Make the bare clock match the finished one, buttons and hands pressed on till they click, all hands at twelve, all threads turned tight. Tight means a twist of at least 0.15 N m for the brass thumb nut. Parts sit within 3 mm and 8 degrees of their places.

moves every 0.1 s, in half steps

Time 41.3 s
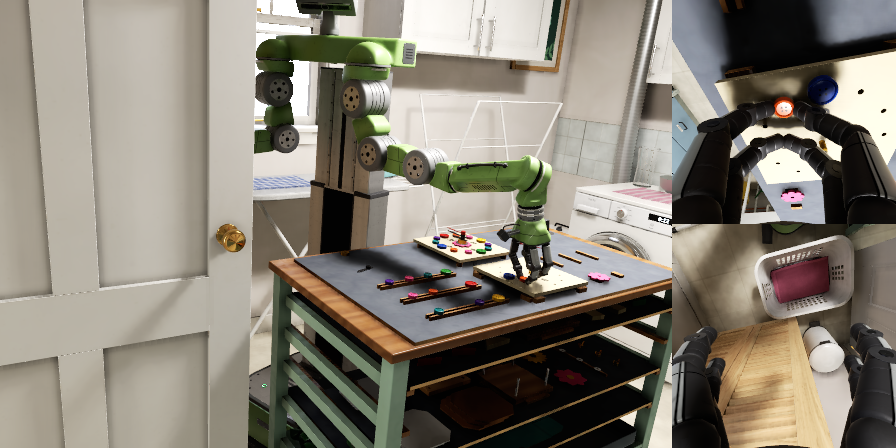C516 R356604687500600500534500406126t518426647i518574647m482574647r482426647e419569722 L626617574517598506466500594015t518515647i518484646m482494643r482506643e564563628

Lt501500500i500501500m500501500r500499500
L501496503t500501500i500499500m500499500r500501500
Lt500502500i500499500m500498500r500502500
L501492503t500502500i500498500m500498500r500502500
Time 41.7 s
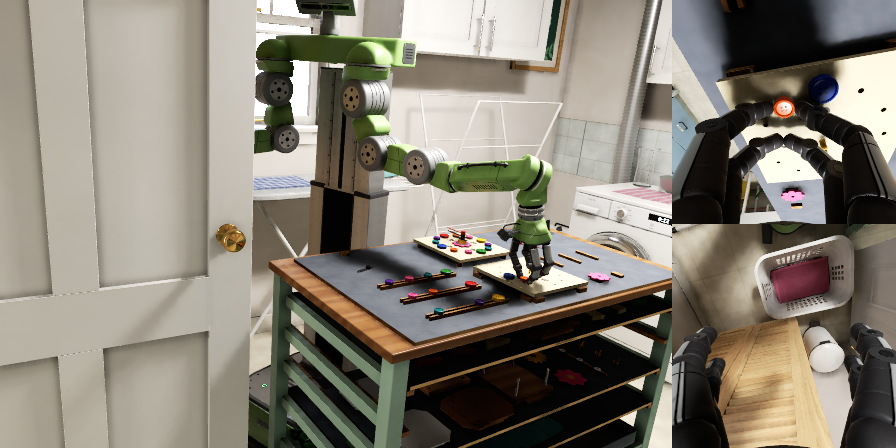C516 R356604687500600500534500406126t518426647i518574647m482574647r482426647e419569722 L626617574517598506466500594020t518517647i518482647m482492643r482508643e565563627

L499488504t500502500i500498500m500497500r500503500
L503482503499500504500t500503500i500496500m500497500r500503500
L505480504497500508500t500502500i500498500m500493502r500507502
L506484506497500508500m500492502r500509502
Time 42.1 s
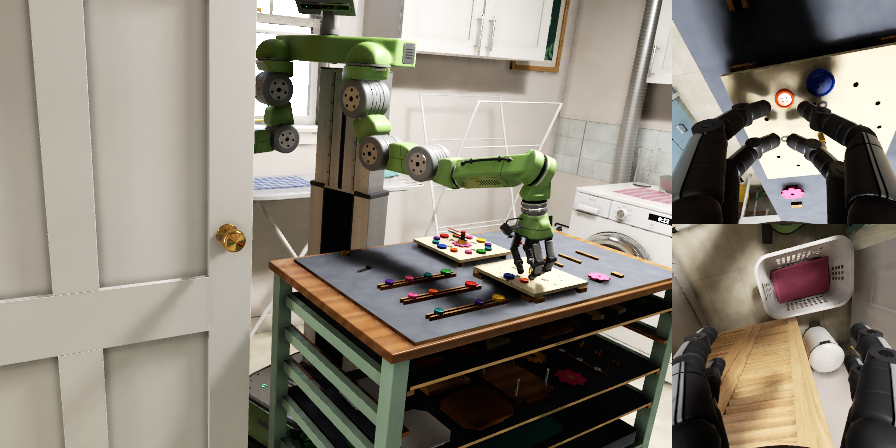C516 R356604686500600500534500406126t518426647i518574647m482574647r482426647e419569722 L627614574514599505466500594025t519520647i518479647m482488644r482512644e566560627

Lm500492503r500508503
Lm500494502r500506502
hold
hold
L499498502r500501500
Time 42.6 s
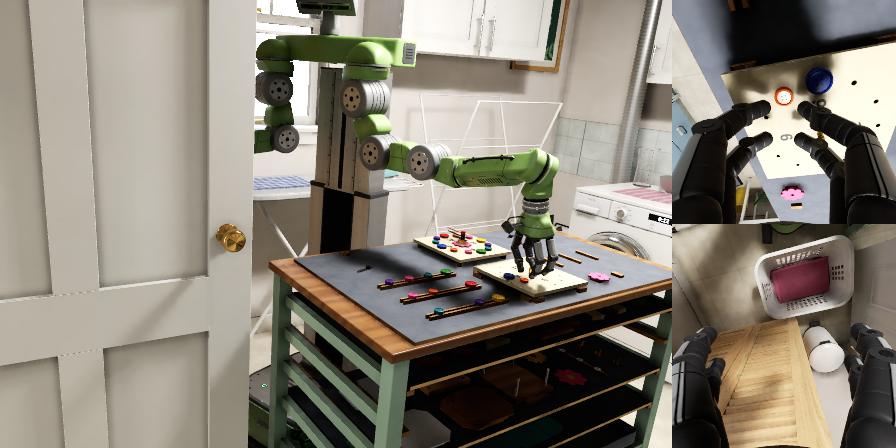C516 R356604686500600500534500406126t518426647i518574647m482574647r482426647e419569722 L627613574513599505466500594025t519520647i518479647m482481646r482519647e567560627

Lt500494500i500506500m500505500r500495500
L499500502
L499502502t500494500i500506500
Lt500494500i500506500m500505500r500495500
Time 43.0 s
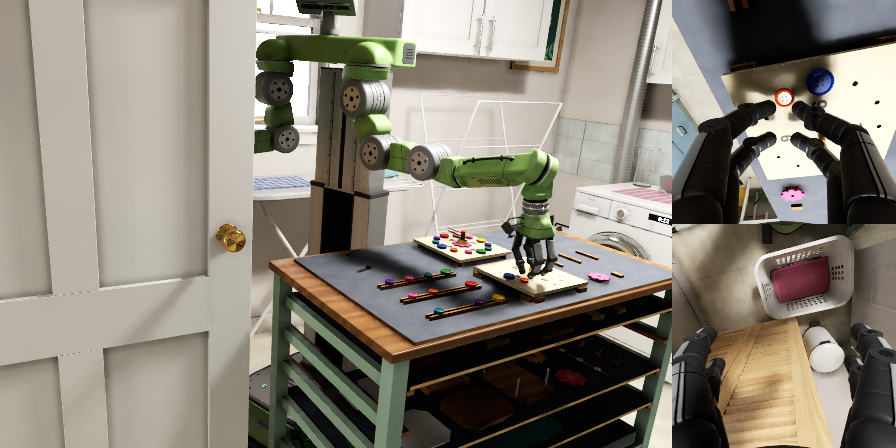C516 R356604687500600500534500406126t518426647i518574647m482574647r482426647e419569722 L627614574513599505466500594013t519514647i518485647m482485646r482515647e567560627

L499500504t500494500i500506500m500505500r500495500
L499500504t500494500i500506500m500505500r500495500
L501502504t500494500i500506500m500505500r500495500
L501500503t500495500i500506500m500505500r500495500
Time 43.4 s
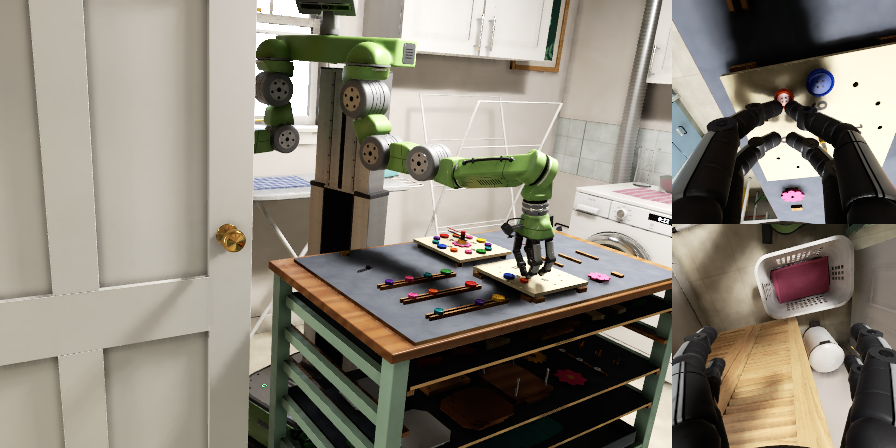C516 R356604687500600500534500406126t518426647i518574647m482574647r482426647e419569722 L627614574513599505467500594000t519507647i518491647m482491647r482509647e567560627

L501510503i500505500m500505500r500495500
L499526502t500498499i500503498m500502499r500498499
L499536504t500494498i500508497m500505498r500494498
L498548506t500490495i500513494m500511494r500488494
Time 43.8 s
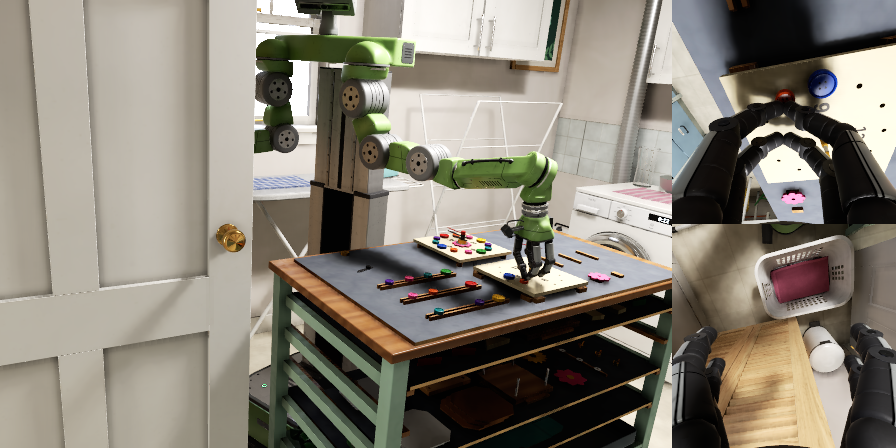C516 R356605687500600500534500406126t518426647i518574647m482574647r482426647e419569722 L627615574513599504467501594000t518505647i518493647m482493646r482506646e567561627

L499552504t500486494i500520491m500518491r500482491
Lt500486494i500521490
hold
hold
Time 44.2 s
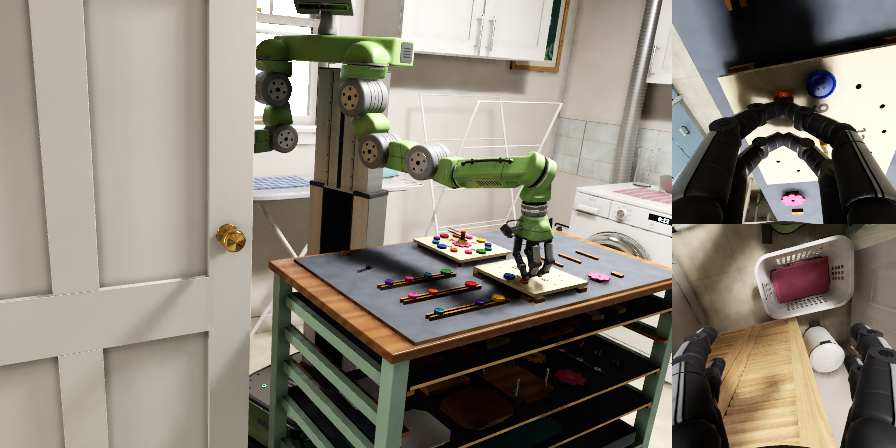C516 R356605688500600499534499406126t518426647i518574647m482574647r482426647e419569722 L627616574513599503467502594000t518504646i518493646m482494646r482505646e567561627

hold
L500528500t500491496i500516493m500513493r500487493
L497506501t500504499i500501498m500499498r500502498
L483488505505496498500t500520501i500484501m500482501r500518501
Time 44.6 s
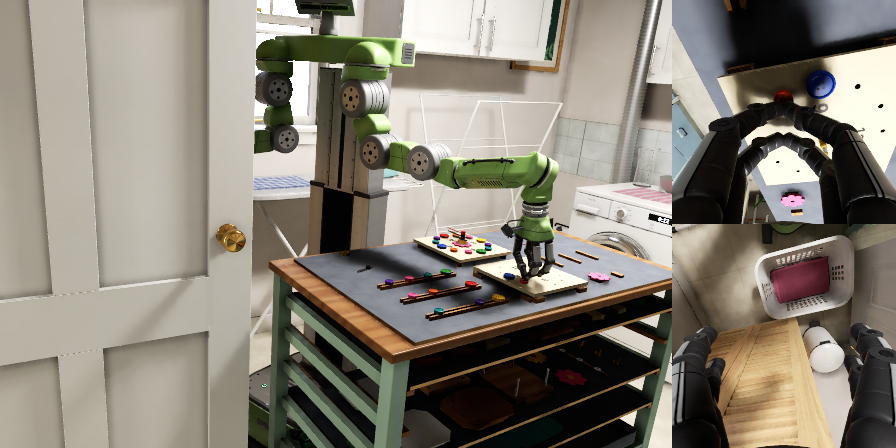C516 R357605687500600500534500406126t518426647i518574647m482574647r482426647e419569722 L627616574512599504466500594000t518506645i518493645m482493645r482507645e567560627

L463472508503492497500t500525501i500477501m500476501r500524501
L442464514501490496500m500479502
L425470520499486496500
L413486525501482498500
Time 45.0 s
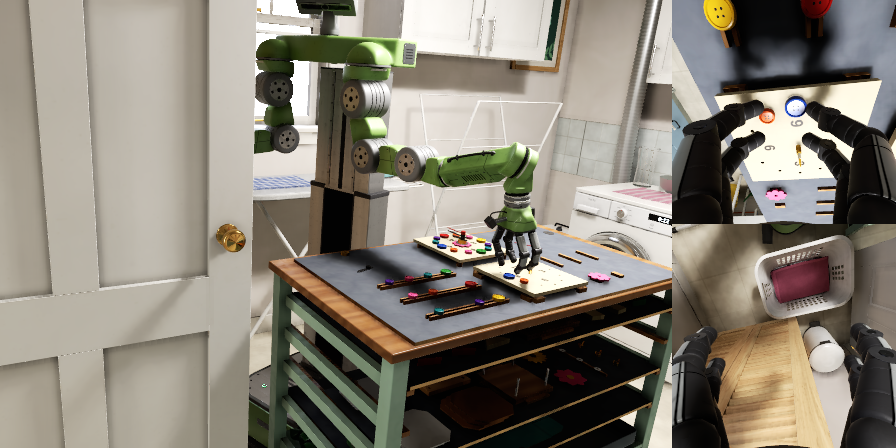C516 R356604687500600500534500406126t518426647i518574647m482574647r482426647e419569722 L614610577514599506459501591042t518529647i518471647m482472647r482529647e559562631

L405500522503480499500
L402510521503480499500e440520532
L402510521503478499500
L399510522503478499500
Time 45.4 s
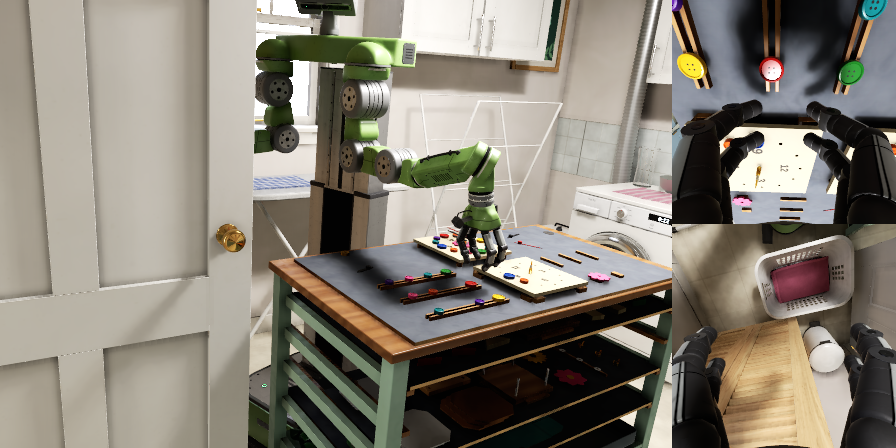C516 R357604686500600500534500406126t518426647i518574647m482574647r482426647e419569722 L594612581515598509445501584043t518529647i518471647m482471647r482530647e546566638

L399508522503478499500
L403508523502480501500e453508532
L412508520502484501500e461518527
L424512518502488501500
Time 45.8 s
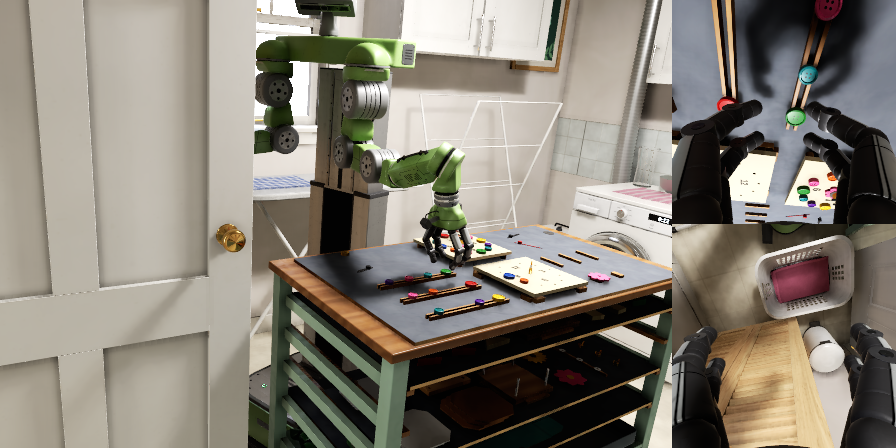C516 R356605687500600500534500406126t518426647i518574647m482574647r482426647e419569722 L575614585515598511435501576043t518529647i518471647m482471647r482530647e536568646

L438514512502490501500
L465510509
L488504504
hold
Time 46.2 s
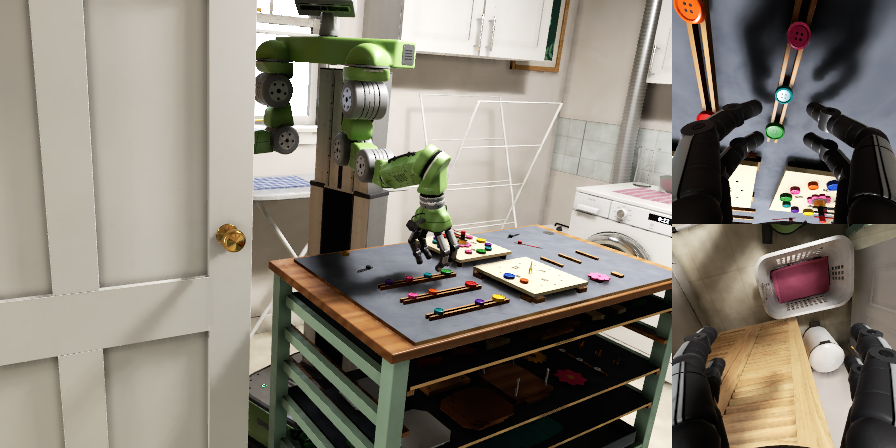C516 R356604687500600500534500406126t518426647i518574647m482574647r482426647e419569722 L568615586515598513433500574043t518529647i518471647m482471647r482530647e532569649

hold
hold
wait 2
L501502503
hold
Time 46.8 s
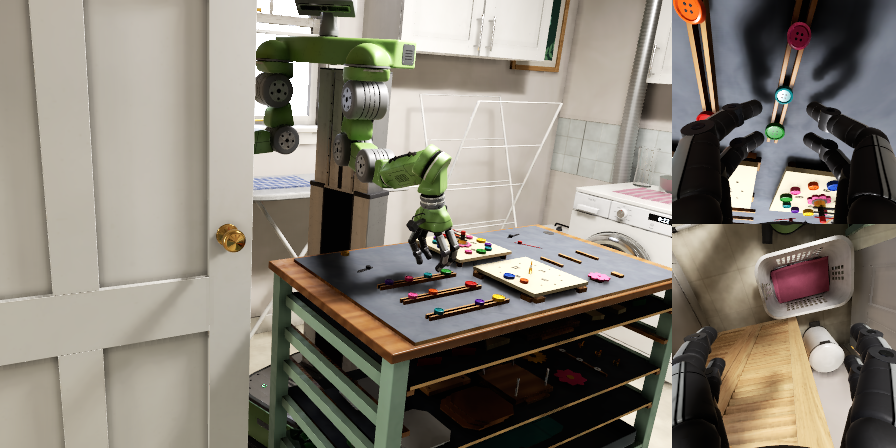C516 R356604687500600500534500406126t518426647i518574647m482574647r482426647e419569722 L569616586514598513433500574043t518529647i518471647m482471647r482530647e533568649

hold
L499498502
hold
L499508502t500494500i500506500m500506500r500494500
L501526503t500489500i500512500m500512500r500489500
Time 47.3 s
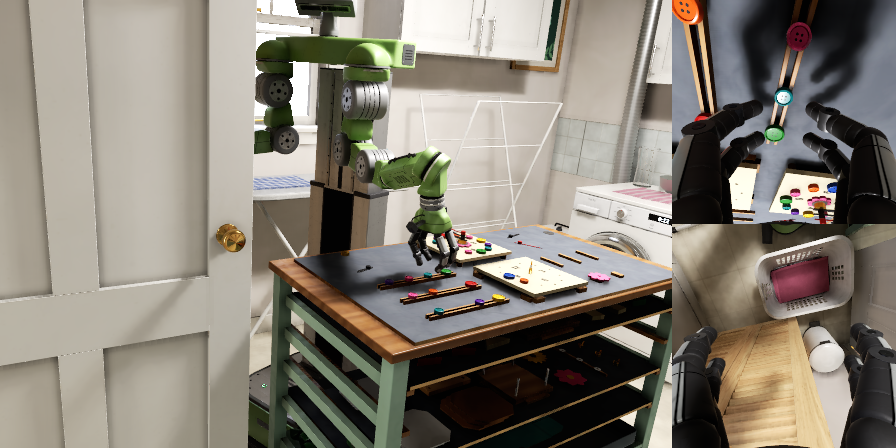C516 R356604687500600500534500406126t518426647i518574647m482574647r482426647e419569722 L568617586514598513433500574038t518527647i518473647m482473647r482527647e532569649

L501534503t500488500i500512500m500512500r500488500
L499526502t500489500i500512500m500511500r500488500
L500514500t500496499i500506498m500506498r500495498
Lt500499500i500501500m500502500r500498500
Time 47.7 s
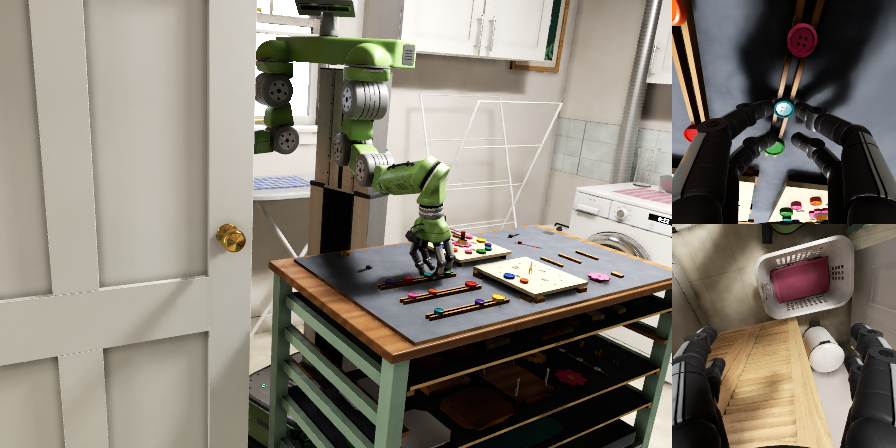C516 R356604687500600500534500406126t518426647i518574647m482574647r482426647e419569722 L568622586514598513433500574018t518517647i518483647m482485646r482515646e532572649

L501500503t500498499i500504498m500502499r500498499
Lt500492498i500510497m500508498r500492498
Lt500487496i500517494m500515494r500485495
Lt500486494i500520492m500517493r500483493
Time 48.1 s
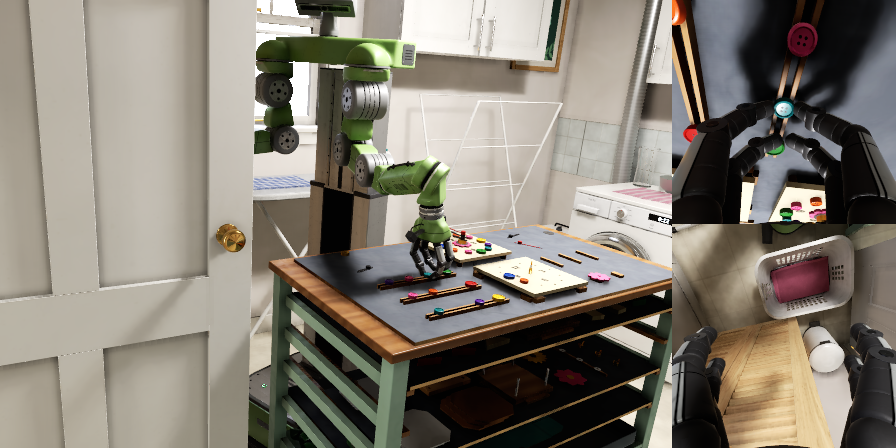C516 R356604687500600500534500406126t518426647i518574647m482574647r482426647e419569722 L569622586514598513433500574016t518515647i518484646m482494643r482507643e532572649

Lm500512495r500488495
Lt500486494i500520492
Lt500487495
hold
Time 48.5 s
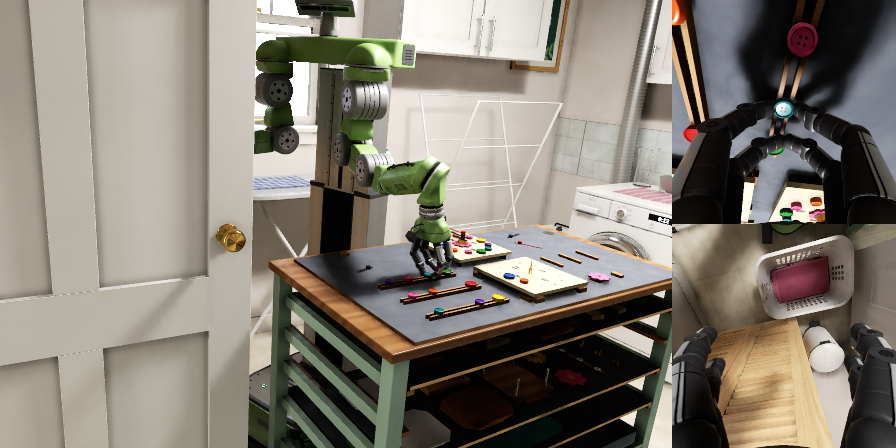C516 R356604687500600500534500406126t518426647i518574647m482574647r482426647e419569722 L569622586514598513433500574015t518515646i518484646m482495643r482506643e532572649

hold
hold
L499498502
L499494502
L501488503
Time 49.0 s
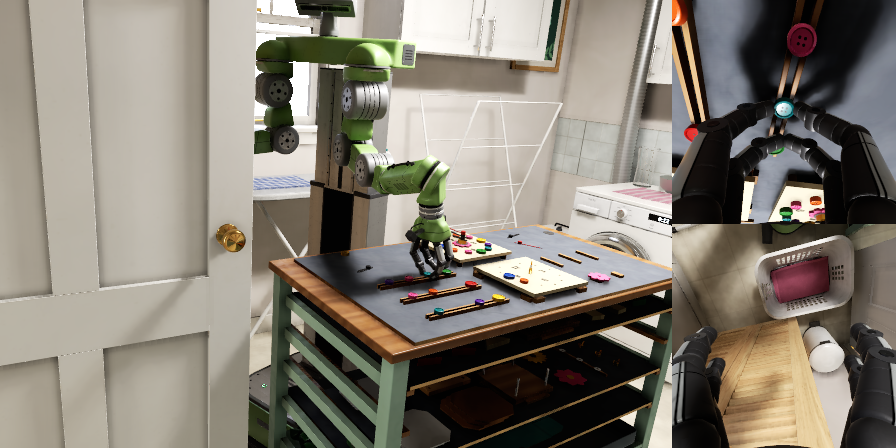C516 R356604687500600500534500406126t518426647i518574647m482574647r482426647e419569722 L568621586514598513433500574015t518515647i518484646m482495643r482506643e532572649

L501482503
L501478503
L501472503
L514470503
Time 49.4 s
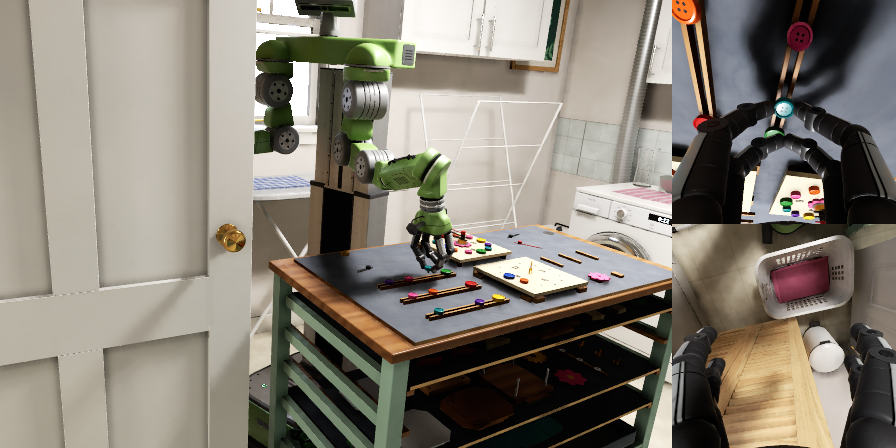C516 R356604687500600500534500406126t518426647i518574647m482574647r482426647e419569722 L569617586514598513433500574015t518515647i518484646m482495643r482506643e532569649

L538472507
L568480511
L595488514
L609494515
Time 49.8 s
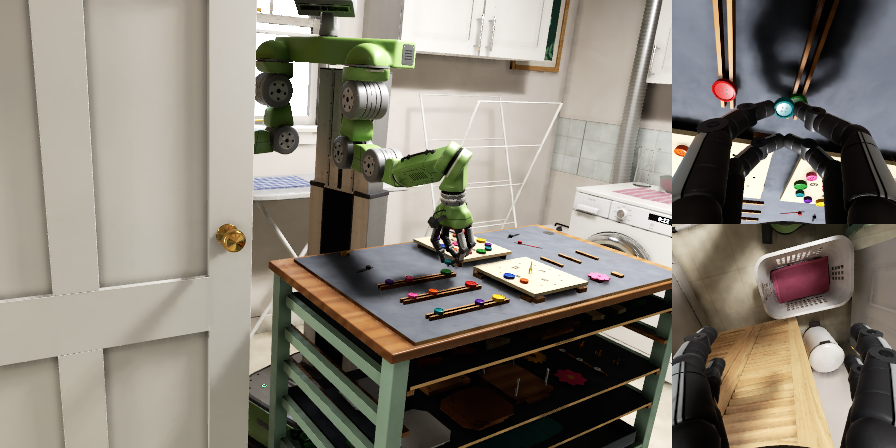C516 R356605687500600500534500406126t518426647i518574647m482574647r482426647e419569722 L584613588514598513433500574015t518515647i518484646m482495643r482506643e537567646

L616494515
L616494515
L613494516
L598498515
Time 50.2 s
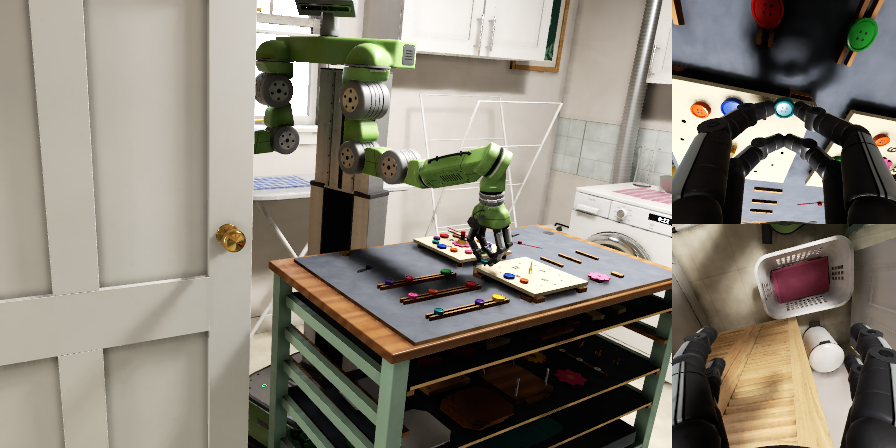C516 R356604687500600500534500406126t518426647i518574647m482574647r482426647e419569722 L607612591513598513433499574015t518515647i518484646m482495643r482506643e549566641

L574504511
L546508508
L520504505
hold
